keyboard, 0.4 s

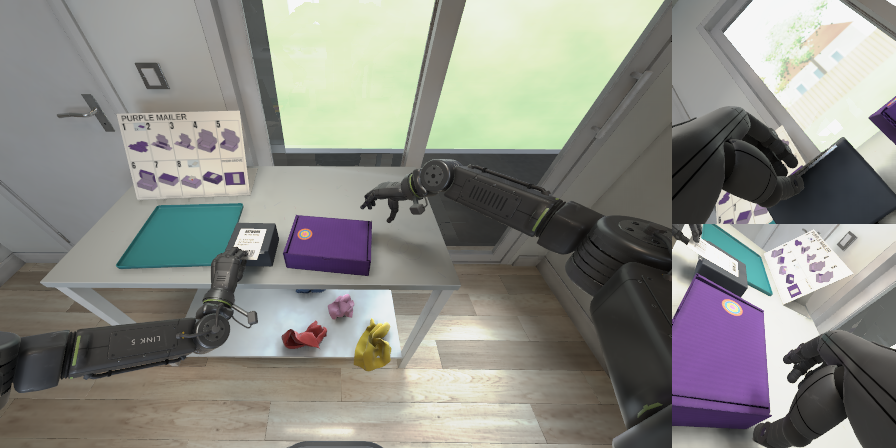R 115 464 502, -12 99 8, -82 -14 56, 59, tips 12 7 105, 18 87 105, 4 70 105, -11 67 102, -23 71 92. L -243 535 405, 2 53 85, -1 85 -53, 6, tips 13 -29 104, 18 -48 105, 3 -47 105, -11 -43 103, -23 -47 92. Base. Head 0 45. Camera 1418, 0 71 71, 100 0 0

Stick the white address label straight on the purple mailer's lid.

R> x9 thumb 0 5 0 middle 0 -6 0 ring 0 -6 0 little 0 -7 0 L> r34 s2 x6 thumb 0 -5 0 index 0 4 0 middle 0 3 0
